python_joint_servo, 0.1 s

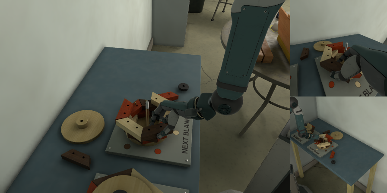R joints 70 41 139 -51 50, 249 -419 98, 56 -19 -81, -31 -95 1, 21, tips 17 22 125, 16 71 125, 7 45 63. Torso joints 759. Base. Camera 590 -130 631, -53 -53 -66, -70 72 -1
arm.servo_j([1.224, 0.724, 2.430, -0.889, 0.871])
arm.gripper.move(0.021)
arm.move_thumb(0.017, 0.022, 0.125)
arm.move_index(0.016, 0.071, 0.125)
arm.move_middle(0.007, 0.045, 0.063)
torso.move(0.759)
base.move(0.000, 0.000, 0.000)

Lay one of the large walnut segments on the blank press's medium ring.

arm.servo_j([1.228, 0.671, 2.448, -0.855, 0.868])
arm.gripper.move(0.030)
arm.move_thumb(0.017, 0.014, 0.125)
arm.move_index(0.016, 0.079, 0.125)
arm.move_middle(0.007, 0.044, 0.068)
